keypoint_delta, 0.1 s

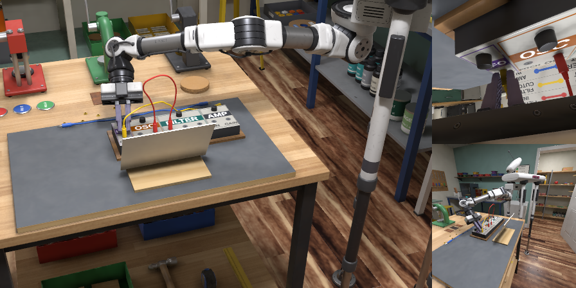R -233 831 1329, 10 68 -72, 99 0 14, 11. Base. Camera 909, 1 55 83, 100 -2 0

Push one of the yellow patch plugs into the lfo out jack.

R500501500510500502490500499
